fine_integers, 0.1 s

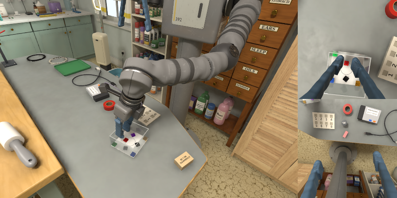R 400 -115 332, 0 0 -100, 8 -100 0, 124. L 688 53 54, 2 -26 -96, -100 -5 0, 20. Camera 977 344 495, -67 -44 -60, -56 83 3
39960,-11481,33154,-31387,-1316,4,12400,68849,5310,5367,21387,-20250,2889,1955

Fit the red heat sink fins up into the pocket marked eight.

39962,-11487,33153,-31384,-1316,5,12400,68809,5247,2863,21238,-20403,2863,1955
